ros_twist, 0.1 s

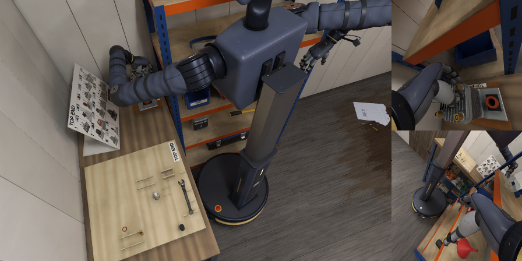R 18 -467 242, 0 0 -100, 13 99 0, 96, tips 15 -12 123, 21 106 124, 4 106 125, -13 107 122, -28 104 102. L 560 225 186, -1 1 -100, -11 99 1, 29, tips 15 -25 125, 24 -69 126, 6 -68 125, -10 -40 64, -21 -39 57. Base. Camera -430 560 1135, 47 -30 -83, -59 -81 -4

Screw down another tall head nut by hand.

right_twist: {linear: {x: 0.000, y: 0.000, z: 0.000}, angular: {x: 0.00, y: 0.00, z: 0.00}}
right_gripper: {position: 0.096}
right_thumb: {thumb_x: 0.000, thumb_y: 0.000, thumb_z: 0.000}
right_index: {index_x: 0.000, index_y: 0.000, index_z: 0.000}
right_middle: {middle_x: 0.000, middle_y: 0.000, middle_z: 0.000}
right_ring: {ring_x: 0.000, ring_y: 0.000, ring_z: 0.000}
right_little: {little_x: 0.000, little_y: 0.000, little_z: 0.000}
left_twist: {linear: {x: -0.001, y: 0.000, z: -0.004}, angular: {x: 0.00, y: 0.00, z: 1.62}}
left_gripper: {position: 0.029}
left_thumb: {thumb_x: 0.000, thumb_y: 0.000, thumb_z: 0.000}
left_index: {index_x: 0.000, index_y: 0.000, index_z: 0.000}
left_middle: {middle_x: 0.000, middle_y: 0.000, middle_z: 0.000}
left_ring: {ring_x: 0.000, ring_y: 0.001, ring_z: 0.009}
left_little: {little_x: -0.001, little_y: 0.001, little_z: 0.012}
cmd_vel: {linear: {x: 0.000, y: 0.000}, angular: {z: 0.00}}
